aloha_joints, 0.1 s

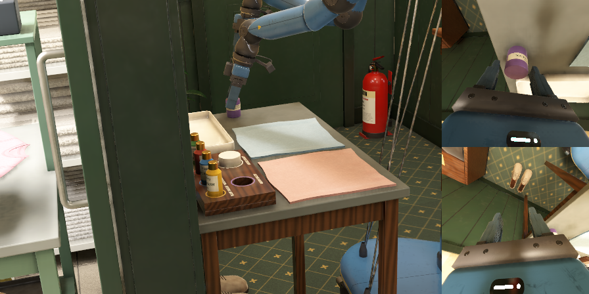R joints 32 11 102 6 -102 -74, 475 -435 141, 21 0 -98, -67 72 -14, 56. L joints -45 42 33 -14 -60 43, 557 -196 48, 34 -4 -94, 13 99 0, 64. Torso joints 756. Base. Camera 764 1792 649, -8 -93 -35, -99 11 -7
[-0.786, 0.734, 0.579, -0.244, -1.048, 0.746, 0.68, 0.562, 0.187, 1.782, 0.112, -1.788, -1.288, 0.60, 0.756, 0.000, 0.000, 0.000]

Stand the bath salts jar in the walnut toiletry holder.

[-0.784, 0.728, 0.576, -0.239, -1.029, 0.746, 0.25, 0.561, 0.186, 1.783, 0.112, -1.789, -1.287, 0.60, 0.756, 0.000, 0.000, 0.000]
